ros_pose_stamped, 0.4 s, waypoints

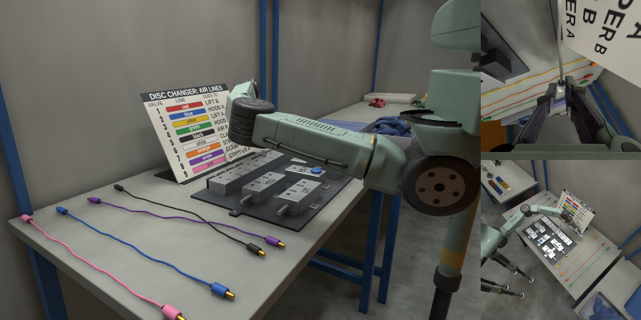R 621 -619 98, -11 -71 -69, 82 -46 34, 15. Base. Camera 438 567 362, 22 -93 -31, -97 -22 -2
pose: {position: {x: 0.6210, y: -0.6186, z: 0.0981}, orientation: {x: 0.825, y: 0.407, z: -0.227, w: 0.320}}
gripper: {position: 0.0147}
base: {forward: 0.0000, left: 0.0000, turn_left: 0.000}

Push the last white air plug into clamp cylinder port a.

pose: {position: {x: 0.6296, y: -0.6009, z: 0.1777}, orientation: {x: 0.877, y: 0.303, z: -0.248, w: 0.277}}
gripper: {position: 0.0000}
base: {forward: -0.0003, left: 0.0003, turn_left: 0.000}
